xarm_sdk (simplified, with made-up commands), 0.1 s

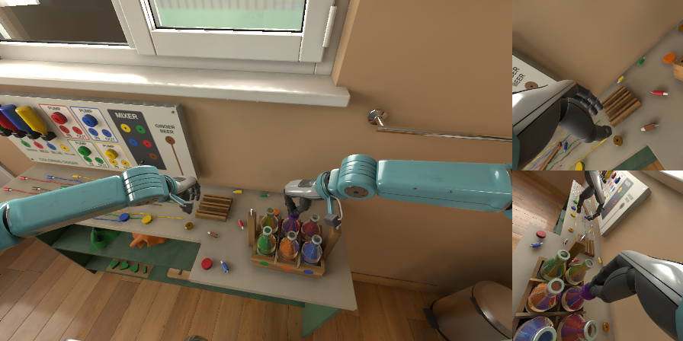R 458 -51 177, 0 0 -100, 54 84 0, 0, tips 14 44 123, 21 49 125, 5 48 124. L 460 260 152, 0 0 -100, -100 0 0, 35, tips 15 -22 124, 21 -72 126, 4 -72 126. Base. Camera 126 12 641, 72 10 -69, 14 -99 0
right.set_servo_cartesian([458.2, -51.3, 177.4, -179.8, 0.2, 147.4])
right.set_gripper_position(0)
right.move_thumb(13.7, 44.4, 122.9)
right.move_index(21.0, 49.1, 125.0)
right.move_middle(4.7, 48.2, 124.0)
left.set_servo_cartesian([460.2, 259.6, 151.9, -179.8, 0.0, -90.2])
left.set_gripper_position(312)
left.move_thumb(15.0, -22.1, 124.4)
left.move_index(21.4, -72.4, 125.6)
left.move_middle(4.1, -72.2, 125.6)
base.move(0.0, 0.0, 0.0)

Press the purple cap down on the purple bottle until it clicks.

right.set_servo_cartesian([457.9, -53.4, 167.4, -179.4, 0.2, 147.4])
right.move_thumb(21.0, 79.4, 101.2)
right.move_index(18.0, 23.4, 110.1)
right.move_middle(4.7, 36.4, 117.1)
left.set_servo_cartesian([460.7, 259.5, 151.6, -179.9, 0.0, -90.2])
left.set_gripper_position(311)
left.move_thumb(15.0, -21.6, 124.4)
left.move_index(21.3, -72.3, 125.6)
left.move_middle(4.1, -72.9, 125.6)
base.move(0.0, 0.2, 0.0)
